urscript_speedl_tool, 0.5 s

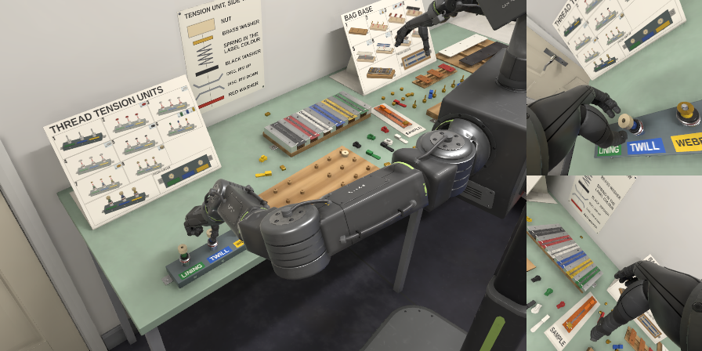R 418 642 1303, 0 100 0, -72 0 69, 81, tips 13 -10 103, 18 89 104, 3 90 105, -11 90 102, -24 88 86. L -177 851 773, 0 100 0, 86 0 -50, 30, tips 11 -18 104, 20 -61 106, 6 -61 105, -9 -34 55, -18 -32 50. Base. Camera 933, -3 65 76, 100 4 0

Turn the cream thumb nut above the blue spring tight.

speedl(in_tool([-0.001, 0.000, 0.000, 0.00, 0.00, 0.00]), a=5) # right
rq_move(0) # right
set_thumb([0.000, 0.000, 0.000]) # right
set_index([0.000, 0.000, 0.000]) # right
set_middle([0.000, 0.000, 0.000]) # right
set_ring([0.000, 0.000, 0.000]) # right
set_little([0.000, 0.000, 0.000]) # right
speedl(in_tool([0.038, -0.028, 0.000, 0.00, 0.00, 0.00]), a=5) # left
rq_move(160) # left
set_thumb([0.003, 0.004, 0.001]) # left
set_index([0.000, 0.000, 0.000]) # left
set_middle([0.000, 0.000, 0.000]) # left
set_ring([0.000, 0.000, 0.000]) # left
set_little([0.000, 0.000, 0.000]) # left
set_base([0.000, 0.000, 0.000])
